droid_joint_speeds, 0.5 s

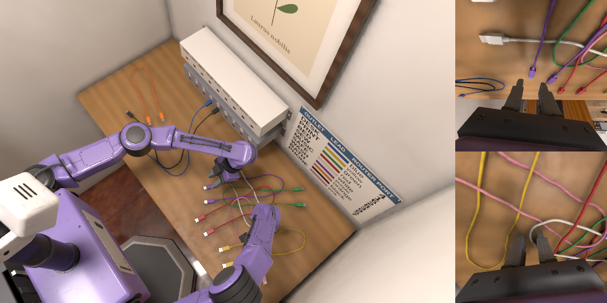R joints 126 15 19 94 -31 -41 33, 551 -204 14, 10 2 -99, -18 98 0, 26. L joints 87 -1 80 47 -20 -137 -100, 506 27 65, -47 18 -87, -36 -93 0, 33. Torso joints 722. Base. Camera 290 -302 1220, 26 31 -91, 78 -63 1

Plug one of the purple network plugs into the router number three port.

[0.00, 0.00, 0.00, 0.00, 0.00, 0.00, 0.00, 1.00, 0.00, 0.00, 0.00, 0.00, 0.00, 0.00, 0.00, 0.65, 0.000, 0.000, 0.000, 0.000]
